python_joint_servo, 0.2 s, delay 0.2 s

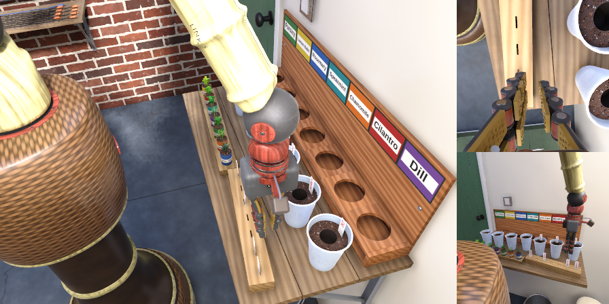R joints 50 28 35 88 1 29 -121, 397 -432 141, 1 0 -100, 94 -35 0, 16. Torso joints 419. Base. Camera 168 -741 722, 32 64 -70, 86 -50 -6
arm.servo_j([0.872, 0.492, 0.609, 1.533, 0.015, 0.503, -2.103])
arm.gripper.move(0.016)
torso.move(0.419)
base.move(0.000, 0.000, 0.000)

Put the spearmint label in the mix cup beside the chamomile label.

arm.servo_j([0.970, 0.521, 0.619, 1.515, 0.004, 0.476, -2.161])
